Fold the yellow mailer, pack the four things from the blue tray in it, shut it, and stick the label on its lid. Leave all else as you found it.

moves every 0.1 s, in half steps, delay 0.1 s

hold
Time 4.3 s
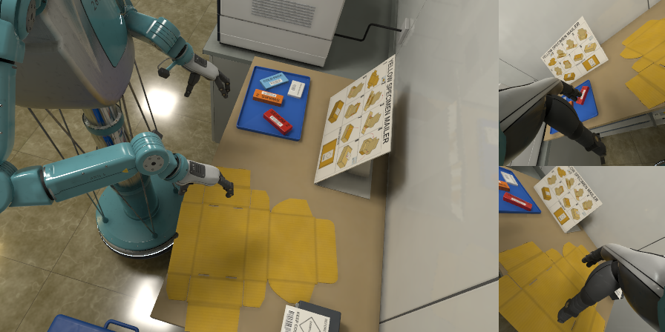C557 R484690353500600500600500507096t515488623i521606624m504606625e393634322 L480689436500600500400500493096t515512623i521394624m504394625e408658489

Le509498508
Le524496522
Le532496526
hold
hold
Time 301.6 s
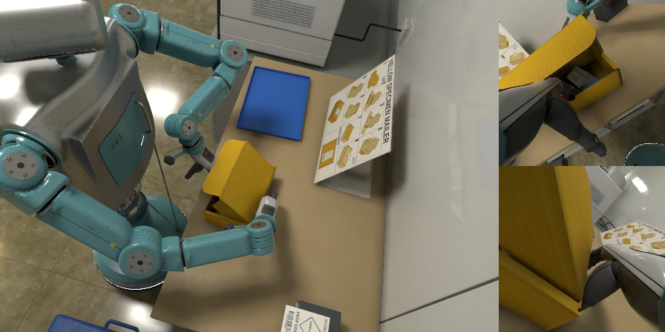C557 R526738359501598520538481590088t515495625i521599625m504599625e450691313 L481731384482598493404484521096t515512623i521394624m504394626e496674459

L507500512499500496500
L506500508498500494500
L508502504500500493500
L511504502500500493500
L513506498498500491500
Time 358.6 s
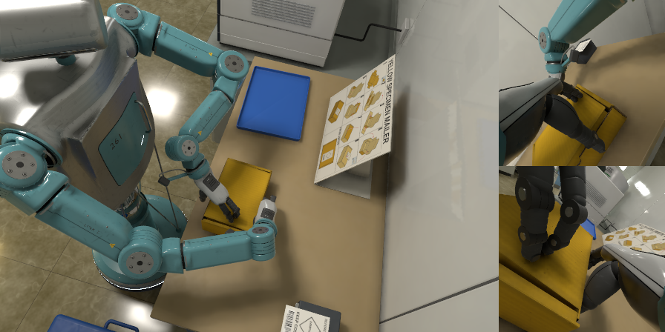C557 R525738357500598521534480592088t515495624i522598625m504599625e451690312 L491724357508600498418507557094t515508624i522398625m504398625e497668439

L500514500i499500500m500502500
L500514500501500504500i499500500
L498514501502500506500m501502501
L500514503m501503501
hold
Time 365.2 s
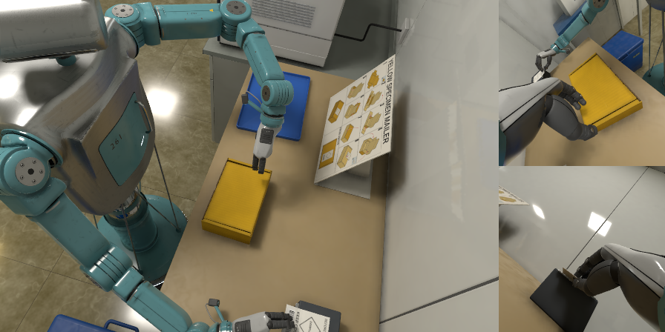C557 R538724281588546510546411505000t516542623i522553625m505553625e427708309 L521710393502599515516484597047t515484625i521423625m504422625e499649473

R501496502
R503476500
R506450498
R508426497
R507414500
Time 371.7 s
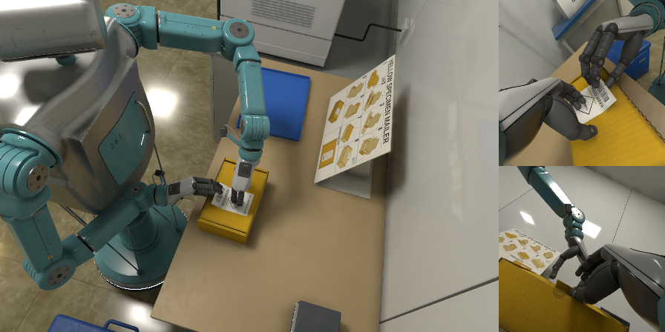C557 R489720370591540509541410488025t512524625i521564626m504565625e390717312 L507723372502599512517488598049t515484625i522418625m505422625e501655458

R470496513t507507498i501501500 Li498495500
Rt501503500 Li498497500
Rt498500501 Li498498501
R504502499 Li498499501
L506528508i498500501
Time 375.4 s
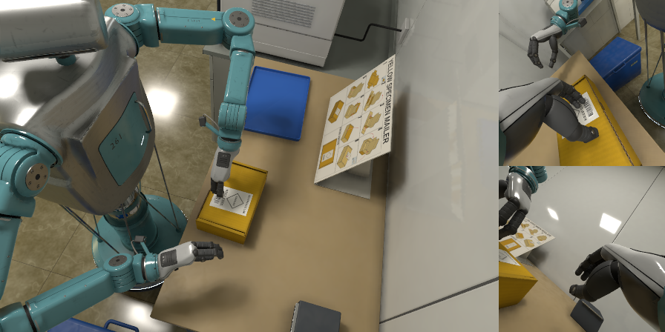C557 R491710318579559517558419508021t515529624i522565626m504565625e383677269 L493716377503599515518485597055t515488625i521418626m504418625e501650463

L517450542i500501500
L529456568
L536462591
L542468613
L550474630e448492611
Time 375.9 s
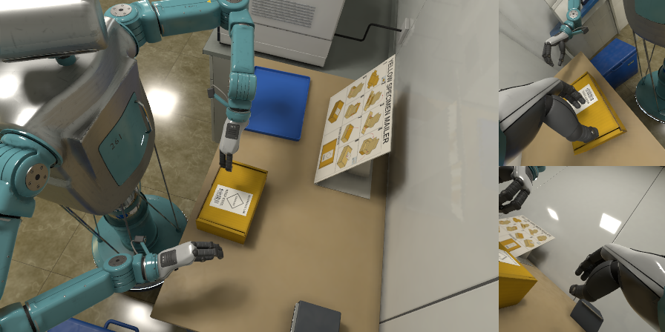C557 R491710318579559517558419508021t515529624i522565626m504565625e383677268 L501703398503599515518485597055t515488625i521418625m504418625e495644484

L540484607e454492585
L520494553
L507500512
hold
hold
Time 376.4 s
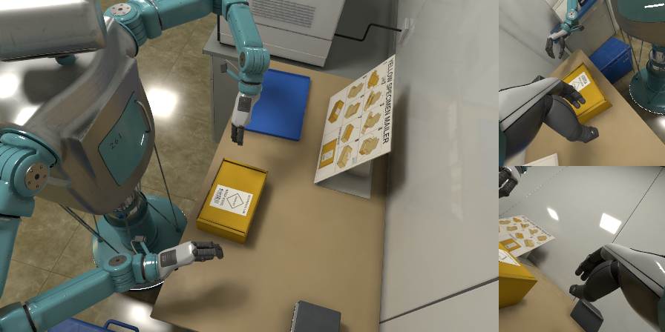C557 R491710318579559517558419508021t515529624i522565626m504565625e383677269 L506701412503599515518485597055t515488625i521418625m504418625e489643495

hold
hold
R498500501
R497500502
hold
hold
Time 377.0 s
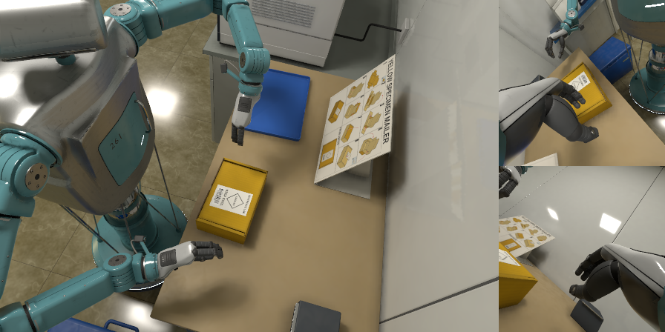C557 R490710318579559517558419508021t515529624i522565626m504565625e383676269 L506701412503599515518484597055t515488625i521418625m504418625e489643495

hold
hold
hold
hold
hold
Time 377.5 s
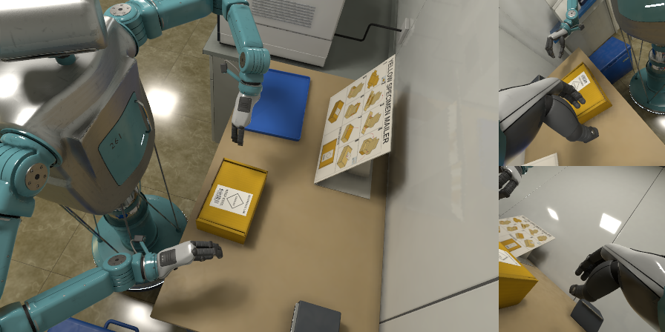C557 R490710318579559517558419508021t515529624i522565626m504565625e383676269 L506701412503599515518484597055t515488625i521418625m504418625e489643495

hold
hold
hold
hold
hold
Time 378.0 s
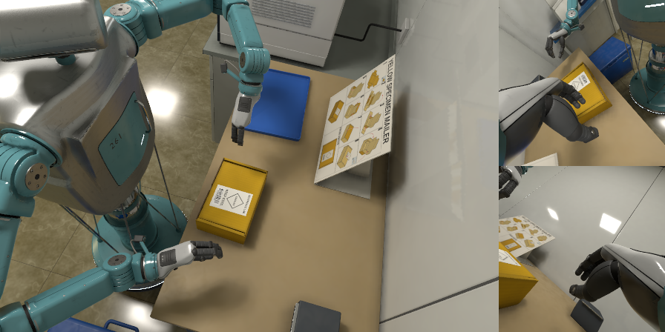C557 R490710318579559517558419508021t515529624i522565626m504565625e383676269 L506701412503599515518484597055t515488625i521418625m504418625e489643495

done
